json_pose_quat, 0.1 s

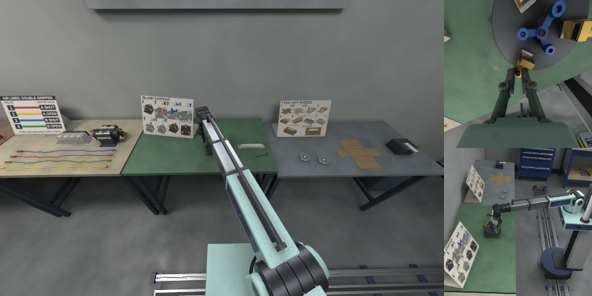R 768 271 109, 0 0 -100, -52 -85 0, 13. Base. Head -1 47. Camera 35 169 821, 68 -1 -73, -2 -100 0
{"arm": {"position": [0.768, 0.271, 0.109], "rotation": [0.000, -0.963, 0.271, -0.001], "gripper": 0.013}, "base": [0.000, 0.000, 0.000], "head": [-0.016, 0.817]}

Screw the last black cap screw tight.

{"arm": {"rotation": [-0.001, -0.967, 0.253, -0.001], "gripper": 0.000}, "head": [-0.014, 0.816]}
